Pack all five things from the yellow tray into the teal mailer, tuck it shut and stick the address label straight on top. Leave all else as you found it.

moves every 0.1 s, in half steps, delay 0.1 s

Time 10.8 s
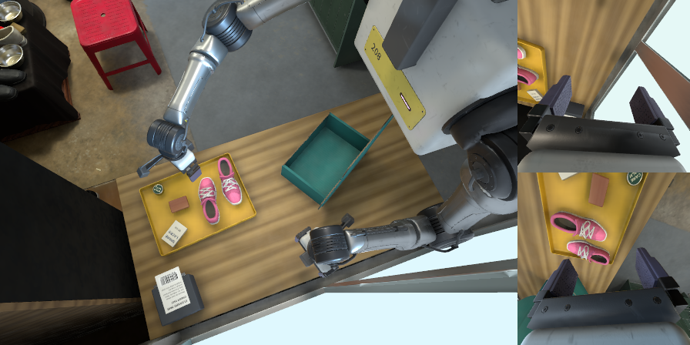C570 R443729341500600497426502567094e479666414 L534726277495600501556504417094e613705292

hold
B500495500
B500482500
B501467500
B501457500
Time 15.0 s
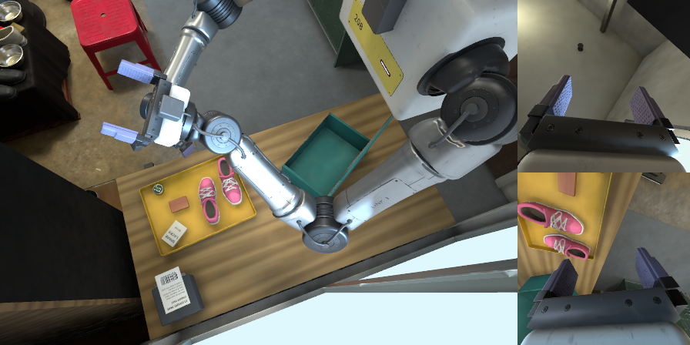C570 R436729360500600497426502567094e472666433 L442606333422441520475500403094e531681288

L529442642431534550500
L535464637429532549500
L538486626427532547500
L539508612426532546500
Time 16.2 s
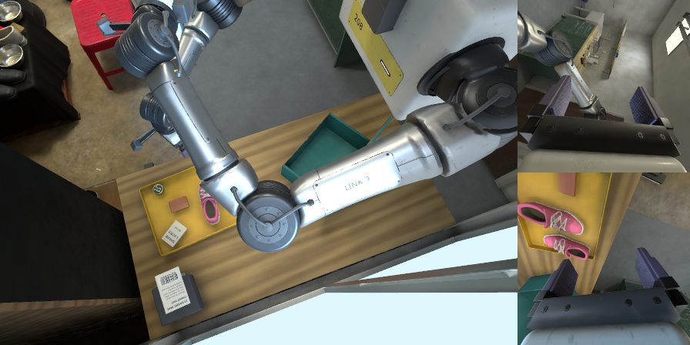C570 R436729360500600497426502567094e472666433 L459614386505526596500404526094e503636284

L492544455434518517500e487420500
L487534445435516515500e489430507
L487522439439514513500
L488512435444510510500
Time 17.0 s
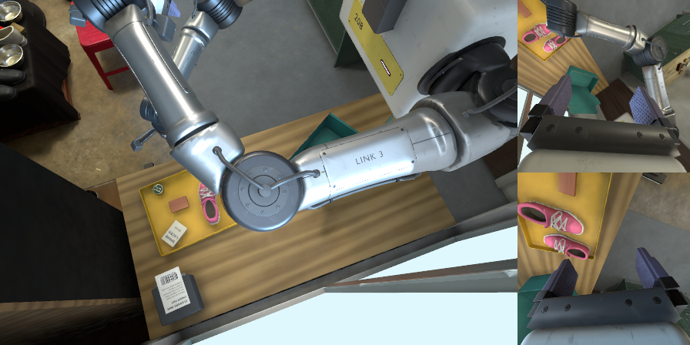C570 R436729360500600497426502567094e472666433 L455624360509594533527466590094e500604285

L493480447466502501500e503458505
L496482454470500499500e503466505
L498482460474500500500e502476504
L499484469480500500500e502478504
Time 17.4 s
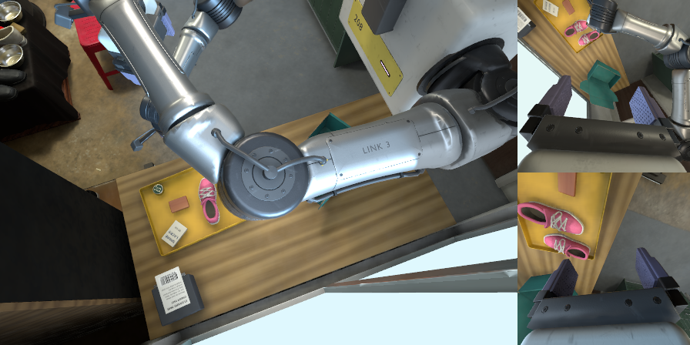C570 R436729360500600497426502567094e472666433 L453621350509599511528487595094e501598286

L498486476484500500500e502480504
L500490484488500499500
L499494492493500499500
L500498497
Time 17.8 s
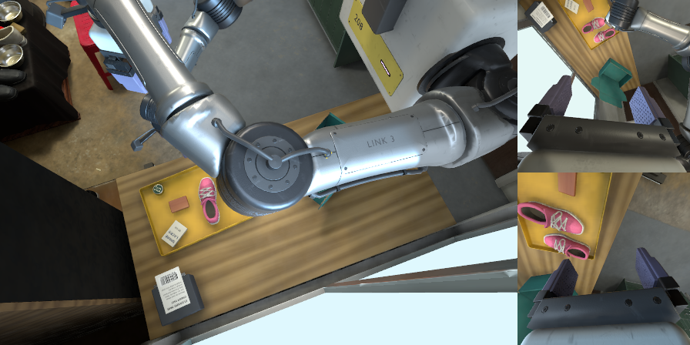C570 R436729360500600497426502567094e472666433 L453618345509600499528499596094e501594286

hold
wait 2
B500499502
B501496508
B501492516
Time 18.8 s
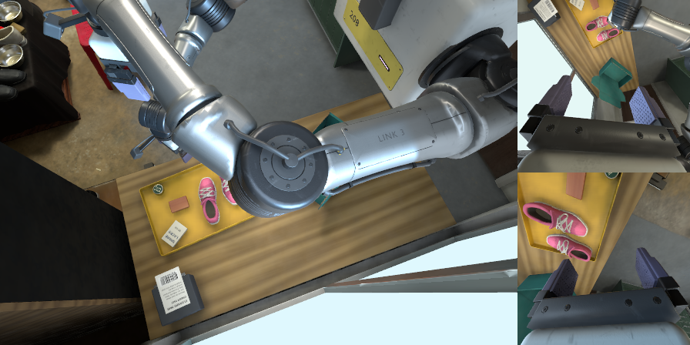C570 R436729355500600497421502561094e467666430 L454617340509600498521500598094e506594286

B497470557
B495466563
B493463568
B491460572
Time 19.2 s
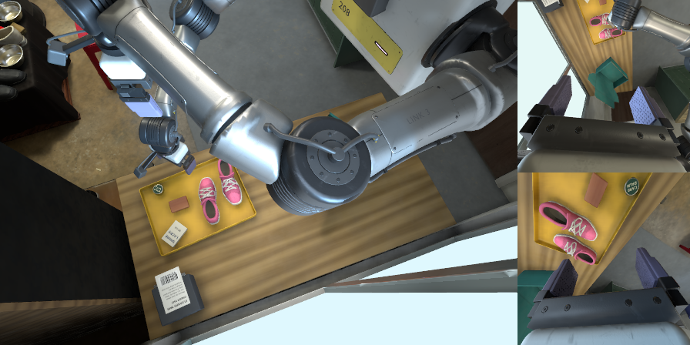C570 R439729342501600497411502545094e453666420 L459617331509600500502500600094e523594289

B488458576
B485457579
B482457581
B479457582
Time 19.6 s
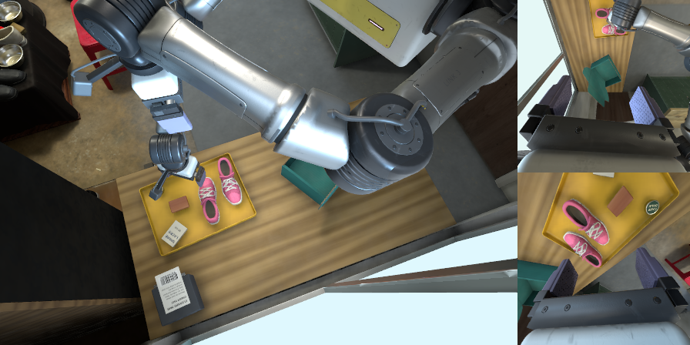C570 R446729332501600498403502526094e446666413 L469617325509600502482500598094e538594296

B476458582
B474461581
B473464579
B473468576
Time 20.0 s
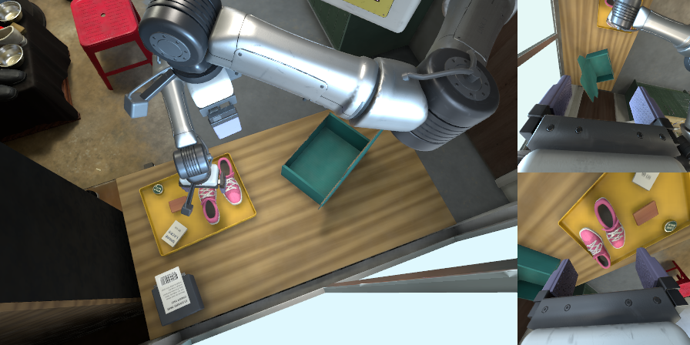C570 R465729324502600498400502498094e442666401 L488617324508600504455500589094e566594317

B472472572
B473475566
B475478561
B477483555
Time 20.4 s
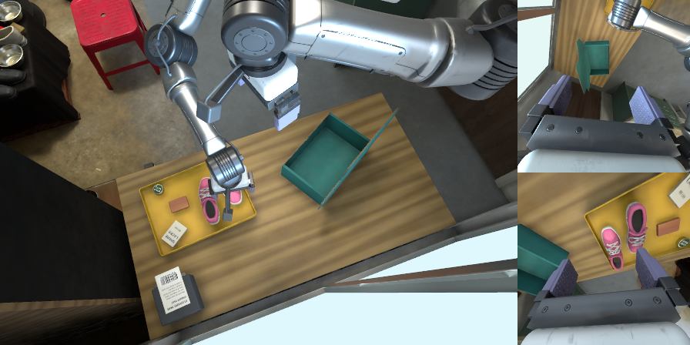C570 R484729323502600499403502477094e446666393 L507618328507600506437500578094e584594337

B479487548
B482489540
B486491532
B490494524
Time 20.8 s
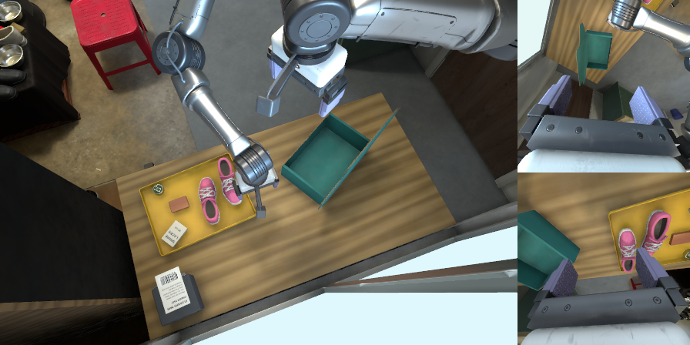C570 R498729324502600499406502465094e450666390 L520617332506600507428500569094e593594348

B494497515
B497499507
hold
hold
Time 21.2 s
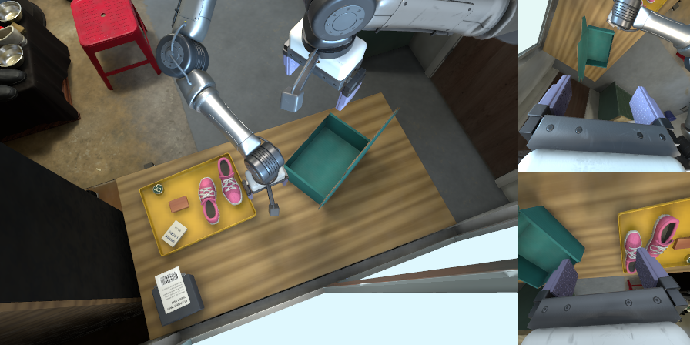C570 R503729325502600499408502460094e453666388 L525617334506600507424500565094e598594354

R486480505496502499500 L518492499500500500460e519484502
R470458509491502498500 L540484498500500500460e543466506
R451436515485504496500 L562474495500500500460e564448512
R442422518482506494500 L578468495e576440519
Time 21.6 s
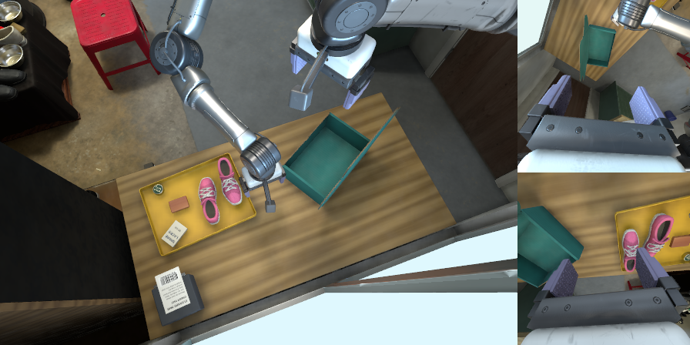C570 R500724326503600495408501461094e447665390 L529616334506600507424500566094e602590354

R437416522482506494500 L586464497e582440526
R437414522482506494500 L589464496e579452529
R436412521482506494500 L586464497e573472524
R436412521482506494500 L579466496500498500460e564486519
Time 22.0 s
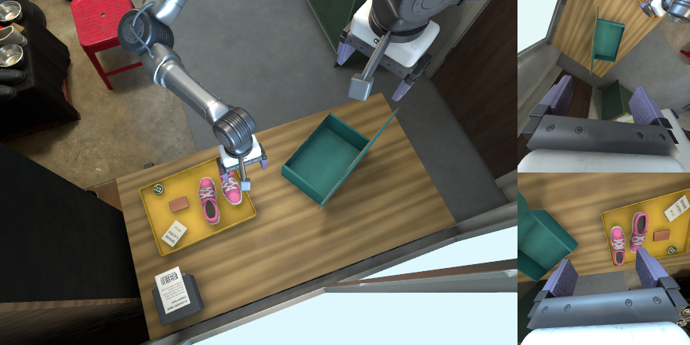C570 R485704331507598479406500466094e425656402 L550608333506600507425500566083e623577361

R436412521481506495500 L561474497500498500466e549492515
R436414521481506495500 L542482498
R436414521482506494500 L521492499
R436412521482506494500
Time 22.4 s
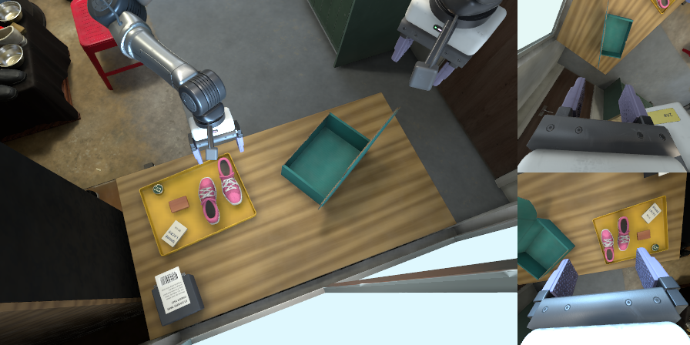C570 R473687335509594466405499470094e414648411 L561603332505600507424500565051e630576363

R436412521481506495500 L500500500
R436412521481506495500
R436412521482506494500
R434412519482506494500
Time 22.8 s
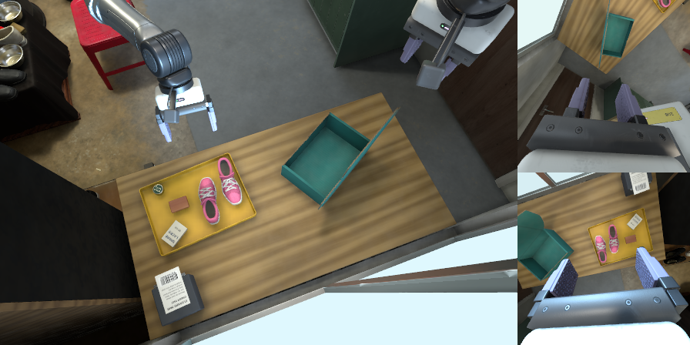C570 R457665340512587451403499475094e401634429 L562602332506600507424500565044e631576363

R437412519481506495500
R441416520482506496500
R452434516487504495500
R467454510490502497500
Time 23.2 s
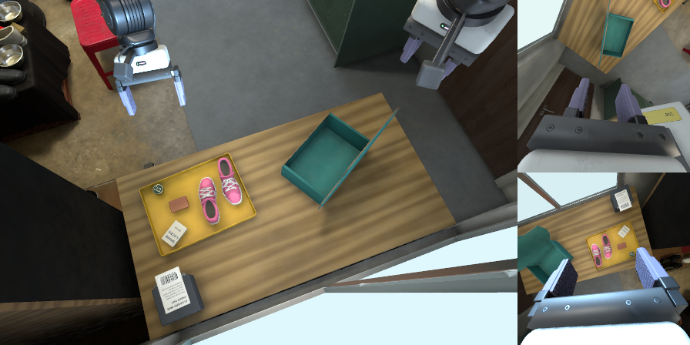C570 R445649345512580441402499479094e397625440 L562602332506600507424500565044e631576363

R484478505494502498500
R494494501
R498500499
hold
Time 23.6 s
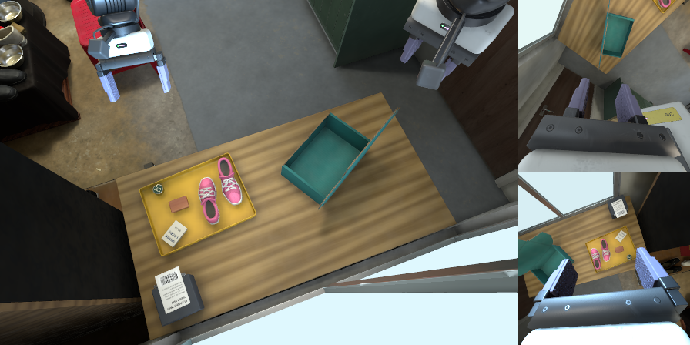C570 R441642346513576437402500480094e396621445 L562602332506600507424500565044e631576363

hold
R500504500 L500504500
R500512500e500508500 L500510500e499510502
R500520500e500518500 L500520500e499520502
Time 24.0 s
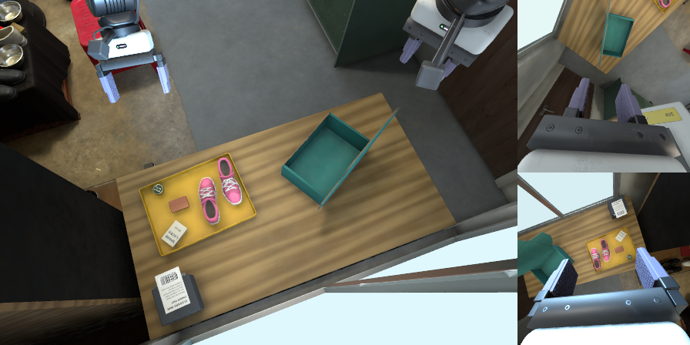C570 R441644346513576437402500480094e395622445 L562604332506600507424500565044e631577363

R502526501e501528498 L500526500e498528499
R500532500e501534498 L500532500e498532499
R500542500e500540500 L500540500e500540500
R500548500e500544500 L502548501e500544500
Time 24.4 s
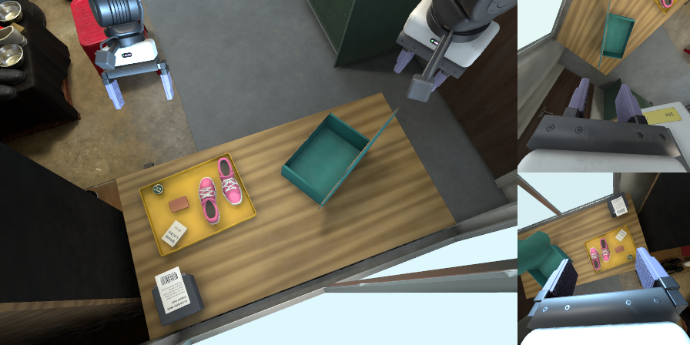C570 R441650346513577437402500480094e395627445 L562610332506600507424500565044e631582363

R500552500e500544500 L500552500e501548498
R500550500e500544500 L500550500e501546498
R500546500e500542500 L500546500e501544498
R500538500e500540500 L500538500e500540500
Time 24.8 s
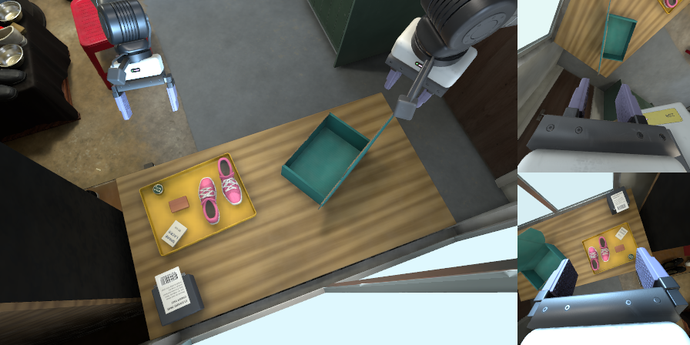C570 R441662346513577437402500480094e395639446 L562622332506600507424500565044e631594363

R500538500e500540500 L500538500e498540499
R500536500e500540500 L500538500e499538502
R500544500e500542500 L500544500e500542500
R500542500e500542500 L500542500e498542499
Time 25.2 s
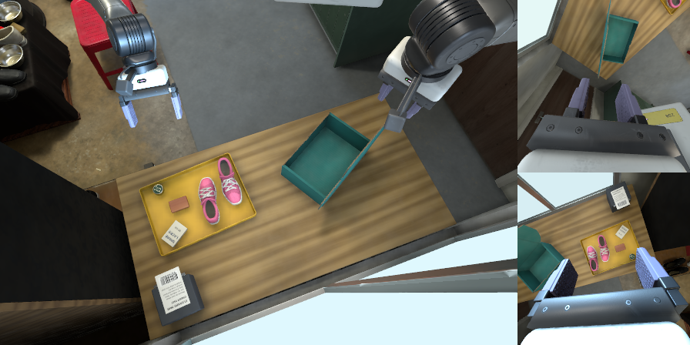C570 R441669346513576437402500480094e395645446 L562629332506600507424500565044e631601363

R500540500e500540500 L500538500e498540499
R500536500e500538500 L500536500e499538502
R500540500e500542500 L500542500e500542500
R500544500e500544500 L500546500e500544500
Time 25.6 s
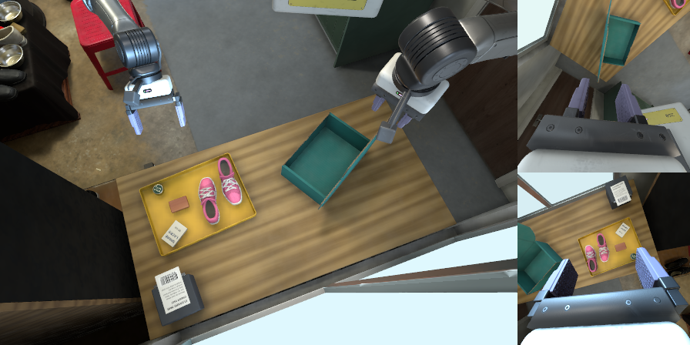C570 R441678346513576437402500480094e395654446 L562638332506600507424500565044e631610363

R500544500e500544500 L500542500e500542500
R500542500e500542500 L500542500e500542500
R500542500e500540500 L500540500e500542500
R500542500e500542500 L500544500e500542500
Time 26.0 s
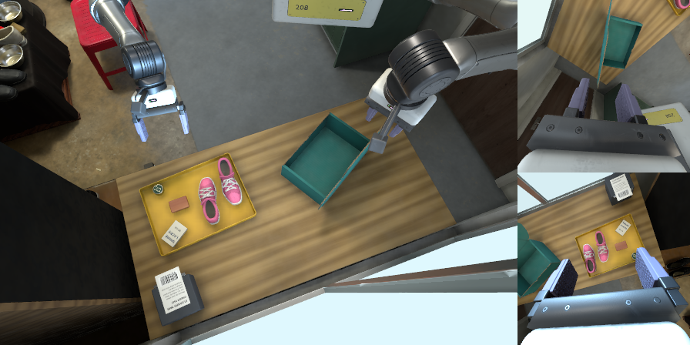C570 R441688346513577437402500480094e395664446 L562648332506600507424500565044e631619363

R500540500e500542500 L500540500e500540500
R500538500e500540500 L500538500e500540500
R500540500e500540500 L500538500e500540500
R500542500e500540500 L500542500e500540500
